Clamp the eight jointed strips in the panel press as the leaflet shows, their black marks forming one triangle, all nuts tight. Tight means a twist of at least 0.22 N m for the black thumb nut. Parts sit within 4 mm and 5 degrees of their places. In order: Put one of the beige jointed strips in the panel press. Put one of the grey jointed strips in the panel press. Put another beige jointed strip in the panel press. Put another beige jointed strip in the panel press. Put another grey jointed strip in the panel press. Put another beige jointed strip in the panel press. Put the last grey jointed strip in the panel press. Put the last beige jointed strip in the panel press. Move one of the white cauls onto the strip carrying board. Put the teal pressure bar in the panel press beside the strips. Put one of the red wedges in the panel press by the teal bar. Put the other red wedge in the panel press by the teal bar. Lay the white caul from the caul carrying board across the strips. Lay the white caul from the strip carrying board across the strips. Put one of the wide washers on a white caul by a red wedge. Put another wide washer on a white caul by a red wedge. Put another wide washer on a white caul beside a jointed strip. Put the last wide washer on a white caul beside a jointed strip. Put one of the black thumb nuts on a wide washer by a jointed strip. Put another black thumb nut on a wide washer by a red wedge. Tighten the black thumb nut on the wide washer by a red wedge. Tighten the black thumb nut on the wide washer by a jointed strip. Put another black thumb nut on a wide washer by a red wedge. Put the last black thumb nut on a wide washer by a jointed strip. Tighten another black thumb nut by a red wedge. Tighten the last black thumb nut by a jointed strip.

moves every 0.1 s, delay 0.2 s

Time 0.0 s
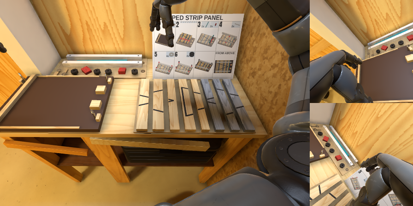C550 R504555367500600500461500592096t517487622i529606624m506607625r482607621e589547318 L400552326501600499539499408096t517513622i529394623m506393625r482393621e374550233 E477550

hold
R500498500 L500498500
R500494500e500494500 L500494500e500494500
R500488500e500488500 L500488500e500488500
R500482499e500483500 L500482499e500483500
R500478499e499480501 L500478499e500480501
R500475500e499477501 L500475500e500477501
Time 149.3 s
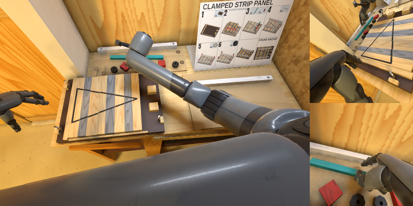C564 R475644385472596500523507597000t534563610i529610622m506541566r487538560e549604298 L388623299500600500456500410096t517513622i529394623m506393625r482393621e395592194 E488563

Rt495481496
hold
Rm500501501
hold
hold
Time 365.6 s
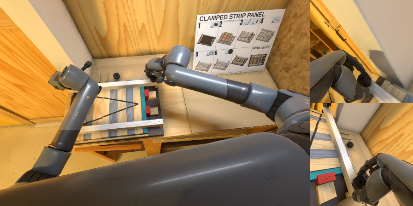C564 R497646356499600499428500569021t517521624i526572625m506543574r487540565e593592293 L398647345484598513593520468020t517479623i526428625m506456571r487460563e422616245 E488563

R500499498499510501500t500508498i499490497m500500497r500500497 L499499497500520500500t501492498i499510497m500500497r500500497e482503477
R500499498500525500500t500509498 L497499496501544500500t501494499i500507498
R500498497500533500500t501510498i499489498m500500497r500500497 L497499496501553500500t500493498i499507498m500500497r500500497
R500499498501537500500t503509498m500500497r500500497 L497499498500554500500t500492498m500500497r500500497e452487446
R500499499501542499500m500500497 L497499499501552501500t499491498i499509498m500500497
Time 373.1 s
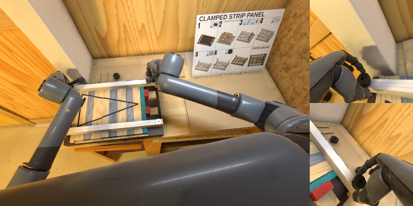C564 R498646356499600500450499586022t516520623i526574625m506544568r487540561e587601288 L398647345490598519572520434022t516479623i526426625m506456568r487459559e409612228 E488563

R500499502500471501500t500504500i500499500 L505500502499448501500e538495561
R500499501499482501500t500499500 L504499502499467501500i500503499m500500501r500500501e524493541
R499499500499494501500t501504499i500495499m500500499r500500499 L502499501499490501500t501495499i500507498m500500497r500500497e506497513
R499499498500511500500t500501500i500498500m500500499r500500501 L499499498500520501500t501492498i499510497e480503477
R500499497500525500500t500499500i500499500m500500499r500500501 L497498497501545500500t501496499i500507498m500500497r500500497
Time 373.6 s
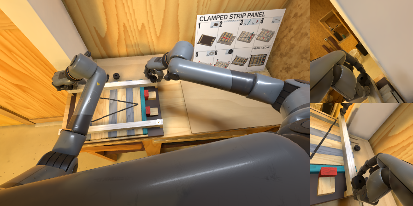C564 R497646356499600499415499552018t517523623i526572625m506544575r487540567e594587296 L399647344480598505598520504017t517476624i526429626m506456575r487460567e430615253 E488563

R500499497500533500500t501503500i500497500r500500499 L497499496501555500500t501494499m500500497r500500497e454497439
R500499498501537500500t501507499i499492499m500500497r500500497 L497499497501555500500t500493498i499507498m500500497r500500497e450487444
R501500500501542500500t501510498i499490498 L498499499500553500500t499492498i499509498m500500497r500500497
R501500500501546499500m500500497r500500497e468529487 L498498500501550500500m500500497r500500497
R501500499500550499500t501511498i499489497m500500497r500500497 L498499501501544500500t500492499i499510498m500500497
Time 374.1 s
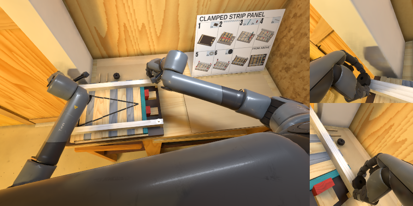C564 R498646356498600499452500588017t517524623i526571625m506544573r487540565e590598289 L398647345490598518570520431016t518475623i526429625m506456569r487460561e412613232 E488563

R501500499501553499500m500500497r500500497 L498499502501539500500m500500497r500499497
R500499498501554499500m500500497r500500497e443518499 L498498502501534499500m500500497
R500499498500551499500t501508498i500492498 L498499501501528499500t501494499i499507499
R501499498500533499500t501502500i500497500m500500501r500500501 L498498501501516499500t501498500i500502500m500500501r500501501
R501499499500508499500t500499500i500501500 L499498501500504499500t500500499i500499500
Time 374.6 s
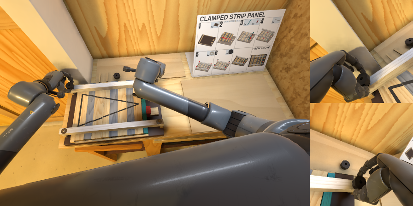C564 R498646356499600501545499589016t516525623i526570625m506544568r487540561e566612284 L398647345505598521504521402016t516475623i526430625m506456565r487459557e387594224 E488563

R503499500500478499500t500498500 L501499500500490500500t499501500i500498500
R503500501500455500500t500498500i500501500e551491502 L502499500500477500500t499501500i500498500r500500501
R503500501500446500500t500498500i500502500 L503499499500468500500t500501500i500497500e540546493
R502501501499445501500t500498500 L502498499500464501500i500498500
R500501502499447501500t500497500m500500503r500500502 L501499500500458501500i500500499
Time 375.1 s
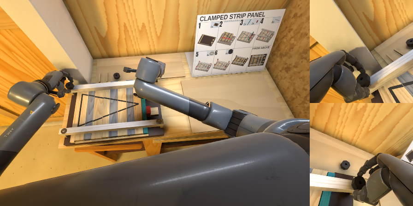C564 R498646356500600501523499597019t516522624i526572625m506544569r487540562e567611285 L398647345504598521517520404019t516478623i526428625m506456566r487460559e388594224 E488563

R499500501500451501500m500500504r500500503 L501501500500453500500t500502500i500501500m500500503r500500503
R499499501500455502500r500500503 L502500501500448500500i500501500e551528539
R499499500499459502500t501504500i500497500m500500503r500500503 L503500501499445501500t500498500i500499500m500500508r500500507
R499498500499464501500t500505500i499494500 L503499503499444501500t501498500i500501500
R500499501500470501500t500505500 L504499503499447501500t501494499i500505499m500500503r500500503
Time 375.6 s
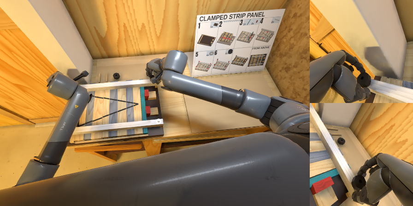C564 R498646356499600500438500578023t516520624i526573625m506544573r487540565e590598290 L398647345487598516584519449021t516479623i526427625m506456569r487460562e413614232 E488563

R500499500500481501500t500502500i500496499 L504499502499466501500t501491499i499509499m500500497r500500497
R500499498500494501500t501505499i500493498m500500498r500500498 L502499500499490501500t501491498i499509498r500500497
R500499497500510501500t501509498i499490497m500500497r500500497 L499499497500521500500t501492499i499510498m500500497r500500497e482504476
R500499496500524500500 L497499496501545500500m500500497r500500497
R500499496500533500500t501510498i499489498m500500497r500500497 L496499496501555500500t501492499m500500497
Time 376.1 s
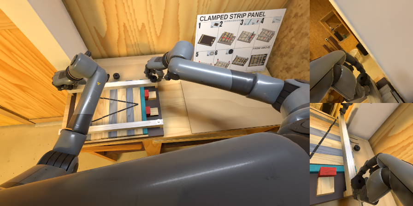C564 R498646356498600499416499554017t517524624i526571625m506544574r487540565e594587296 L399647344480598505598520501015t516474623i526429625m506456571r487460563e430615254 E488563

R500499497500537500500t502509498m500500497r500500497e484527482 L496499498501556501500m500500497r500500497e451487444
R499499497500541500500m500500497 L497499499501553501500m500500497r500500497e448477455
R499499497501545500500t504508498i499488497m500500497r500500497 L497500500501549500500
R499499497501550499500 L497500501501544499500m500500497r500499498
R498499497500553499500m500500497r500501497e449524496 L498500501501538499500
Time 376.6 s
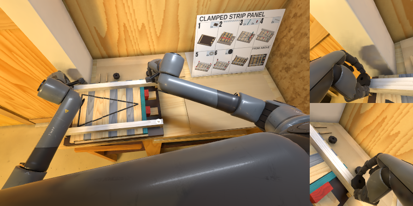C564 R498646356498600500468500595016t515525623i526570625m506544569r487540561e587601288 L398647345493598520555520419015t516475623i526430625m506456566r487460559e407611228 E488563

R497499497500554499500 L498500502501533499500
R497498498501551499500m500500497r500501498 L498499502501528499500m500499499r500499499
R497498498501532499500 L498499501501516499500
R497498499500512499500
R498498499500502500500m500501499r500501499
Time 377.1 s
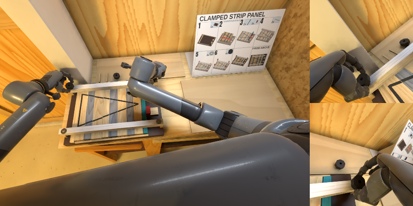C564 R498646356499600501553499585016t516524623i526570625m506544565r487541558e560613285 L398647345506598521500521402016t516475623i526430624m506456564r487458557e384590224 E488563

hold
L499500501t501493499i499506499r500499500
L499500501501501500500t501498500i500502500r500499500
L500500501500499500500t500501500i500499500r500501500
L501500500500489500500i500498500r500501500
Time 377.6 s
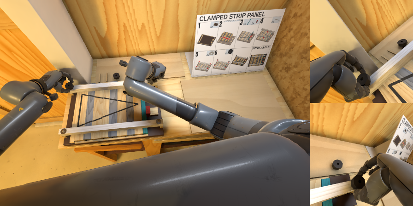C564 R498646355500600502562499579017t516525623i526570625m506545564r486542556e556613284 L397647345508598521496521402016t517476623i526430625m506455563r486457557e382587225 E488563

L501500500500478500500t500501500i500498500
L501500499500471500500t500501500i500497500e538543494
L502499499501466500500i500499500
L502499499501460501500e549540510
L501499499500456501500t501502500m500500501r500500501
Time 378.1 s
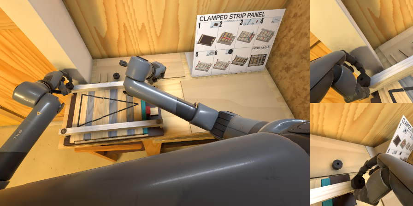C564 R498646355500600501562499579017t516525623i526570625m506545564r486542556e556613284 L398647345501598521528520406021t516479624i526427625m506455563r487458557e392599223 E488563

L502500500499451500500m500501503r500501503
L502500500499448500500t501497500i500502500m500501511r500502510
L503500501499446501500t500495500i500504500e545508555
L503499501499449501500i500504500
L503499500500467501500t500498499i500503499
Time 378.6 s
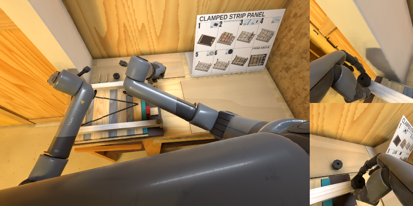C564 R498646355500600501562499579017t516525623i526570625m506545564r486542556e556613284 L398647345485598514590519461020t517478624i526428625m506457570r487460563e419616236 E488563

L502499499500489501500t501495499i500506499m500500498r500499498
R498498499 L499499498500514501500t501492498i499509498m500500497r500500497
Rt505510499 L498499497500533500500
L498499497500540500500t500491498i499510497m500500497r500500497e467500455
L497499498500541501500m500500497r500500497
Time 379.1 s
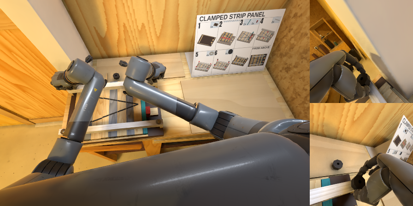C564 R498646355500600501561499579017t516524623i526570625m506545564r486542556e556613284 L399647345481598510596520482016t517475623i526429625m506456572r487460564e427616248 E488563

L497499499501541501500i499510498m500500497r500500497
L497499499501537500500m500500497r500500497
L498498499501523500500
Lm500500497r500499497
hold
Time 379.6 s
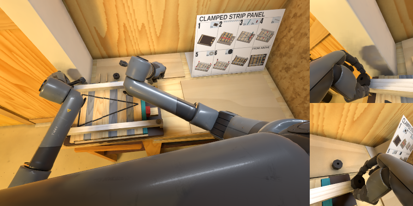C564 R498646355500600501561499579017t517525624i526571625m506545564r486543556e556613284 L398647345492598520561521424015t517475623i526430625m506456568r487460560e410613228 E488563

hold
Lm500499498r500499499
L499499500500501500500
L498498499
hold
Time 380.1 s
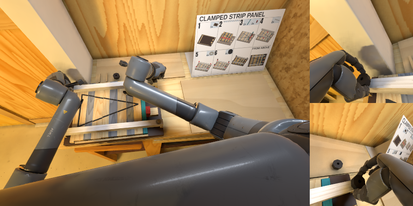C564 R498646355500600501561499579017t517525624i526571625m506545564r486542556e556613284 L398647345492598520559521422016t517475623i526430625m506456564r487458557e408612226 E488563

hold
Rt502507498i499491498 Lt500493499i499507498r500499499
R498499500500497500500t501502500i500497500 L499498500501499500500t500498500i500502500r500499500
R499499501500479500500t500499500i500501500e525496502 L499498499501492500500t500501500i500499500r500501500
R500499502500458501500t500499500i500501500 L500499499500485500500t500501500i500498500r500501501
R502499502500449501500t500498500i500502500 L502500500500481500500t500501500i500498500e516508515
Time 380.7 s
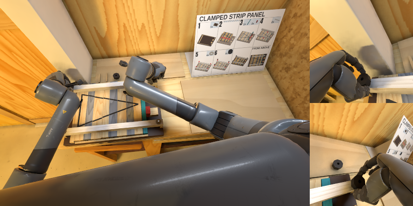C564 R498646355500600501560499580017t516524623i526571625m506545564r486542556e557613284 L398647345492598520559521422017t517476623i526430625m506455564r486457557e408612226 E488563

R502500502500449501500t500497500i500503500 L503500500500481500500t500501500i500497500
R501500502499451501500t500497500i500503500e547476507 L503500501499481500500t500502500
R499499502500454501500t500497500 L501501500499480500500
R499499502500457501500i500499500m500499504r500499503 L501500501500480500500m500500501
R499499501500461501500i500499500m500499507r500499505 L501500501500480500500t500501500m500501505r500501504
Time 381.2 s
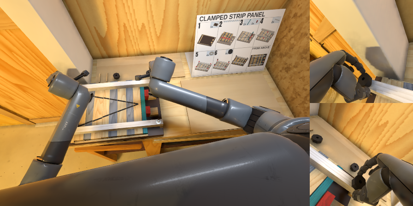C564 R498646356499600500479500598022t517521624i526574625m506545564r486543556e582605287 L398646345487598517581521445021t517478623i526426625m506455564r487458557e416616234 E488563

R500499501500465501500m500498507r500500506 L501500500499480500500t500501500m500501507r500501505
R500499500499468501500t500504500i499497500m500500508r500499508 L501500500499480500500t500497500i500503500m500501510r500501509
R500499501499471501500t500505500i499494500 L501500501500480500500t500495500i499505500m500500507e511496523
R499499501500476501500t500505500 L501501501500482500500i500505500r500500504e505494522
R500499501500485501500t500505500 L500500501499489500500t500496500i500503500
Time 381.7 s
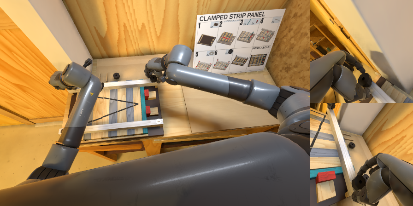C564 R497646356499600499420499561022t517520624i526573625m506543572r487542563e593590295 L398646345482598510596520479021t517479623i526426625m506457571r487460563e426617245 E488563

R500499500500493500500t501506499i500492498 L500500500499495500500t501494499i500508498e496497507
Rt502521494i498478493m500500497r500500498 Lt503479494i498522493m500500497r500500497
Rt503534487i497466485r500500497 Lt504466487i497534485
Rt504537484i497462481m500500497 Lt505463484i497537482m500500497r500500497
Rt506538484i497462481m500500497r500500497 Lt506463484i497538482m500500497r500500497
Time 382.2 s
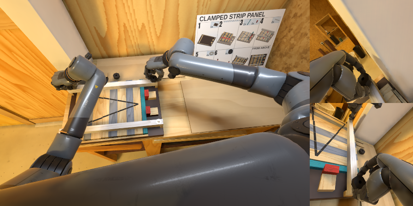C564 R497646356499600499408499539015t517525624i525569625m506544575r487541566e594583300 L399647345480598506598520497015t516475623i526430625m506456574r487460566e426615252 E488563

Rt507536485i497463482m500500497r500500497 Lm500500497r500500497
R501499501500500500500t508534486i497465483m500500497 Lm500500497r500500497
Rt508531488i498468486m500500497r500500497 Lt508465485i497537482m500500497r500500497
Rt508527490i498471488m500500497 Lt508467487i497535484m500500497
R501499501500502500500t507524492i498474490m500500497r500500497 L500499499500502500500t507470489i497532487m500500497r500499497
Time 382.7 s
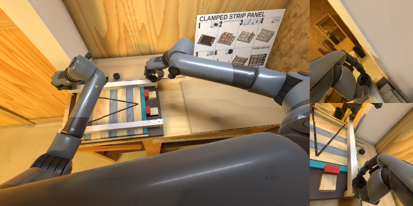C564 R497647356498600499408499539013t513527623i525568625m506544570r487541562e594583300 L399647345480598506598520498013t514473623i526431625m506456570r487459562e426615252 E488563

R501499500500512500500t507523493i498475491m500500497r500501497 L499499499500511500500t507471489i497531487m500500497
R501499500500523500500t506522493i498476491m500500497 L498499498501521501500t507472490i498530488m500500497
R501499499500529500500i498476492m500501498 L498499498501526501500t507473491i498529489m500499498r500499499
R501499499501530500500r500501499 L498499498501527501500
R500499499501530500500t507524492i498473490 L499499499501527501500e475496471
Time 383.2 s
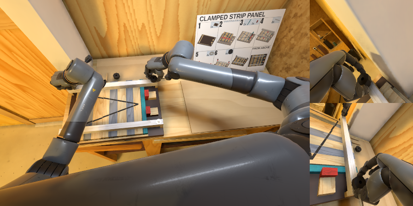C564 R497646356498600498413499550014t515526623i525568625m506544565r487541558e594587296 L399647345481598508597520487013t515473623i526431625m506456565r487459558e423616246 E488563

R500499499500530499500 L499499500500526501500
R500499499500530499500e482520491 L499499500500527500500
R500499499500530500500 L499499500501527500500t503471490i498530488r500499499
R500499499500530500500 L499499500501526501500
R500499499500529499500 L499499500501525501500t502470489i497531487
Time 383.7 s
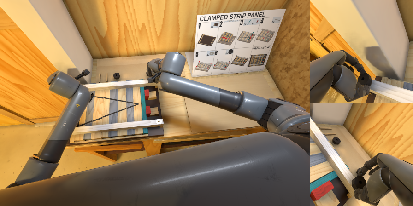C564 R498646356498600500459499591014t514526623i525568625m506545564r486542556e588600288 L398646345488598517577520439015t518474623i526431625m506455564r487458557e411613232 E488563

R500499499500522499500t509524493i498475490 L499499501501519500500
R501499499500514499500 L500499500501513500500e484488493
R501499499500511499500 L500499500501510500500t502469489
R501499499500510499500 L500499501501509500500
R501498498500510500500 L500499500501509500500
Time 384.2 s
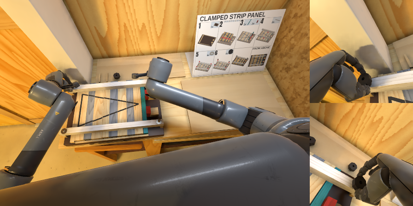C564 R498646356498600501502499600014t513526623i525567625m506545564r486542556e577608285 L398647345495598521548520415015t518474623i525431625m506455564r486457556e400607224 E488563

R501498499500511500500 L500499500501510500500
R501499499500511500500 L500499501501510500500
R501499499500498500500t511524493 L501499499500498500500
hold
hold
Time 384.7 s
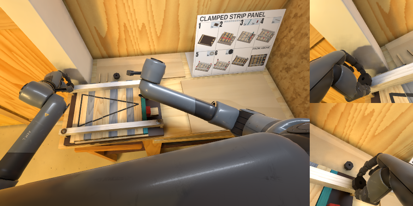C564 R498646356499600502520499598014t512526623i525567625m506545564r486542556e571610285 L397647345499598522534520408015t519475623i525431625m506455564r486457556e395602223 E488563

hold
hold
R501499499500504500500t511525492i498474490 L500499500501507501500
R501499499500508500500 L500499500501512501500
hold
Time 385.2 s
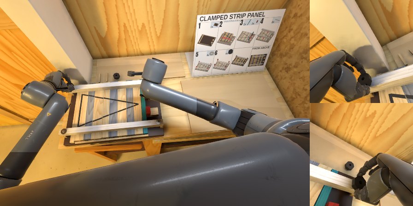C564 R498646356499600501515499599014t514525623i525567625m506545564r486542556e573609285 L397647345498598521539520410015t518474623i525431625m506455564r486457556e396603223 E488563

Lt500469488
L501499500500502500500
hold
hold
Rt509519495i498480493 Lt499475492i498524491
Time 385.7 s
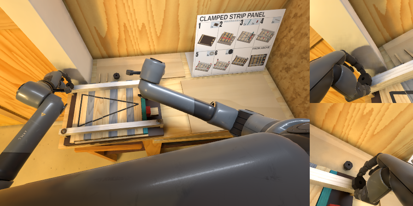C564 R498646356499600501521499598015t514525623i525567625m506545564r486542556e571610284 L397647345500598521530520407015t519475623i525431625m506455564r486457556e393600223 E488563

Rt503507499i499493498 Lt499491498i499509498
Rt500499500i500501500 Lt500501500i500499500
Rt500499500i500501500 Lt500501500i500499500
Rt501498500i500501500 Lt500501500i500498500
R500500499500501500500t501498500i500501500 Lt500502500i500498500
Rt501494500i500505500m500500502r500499502 Lt500506500i501495500m500500502r500501502
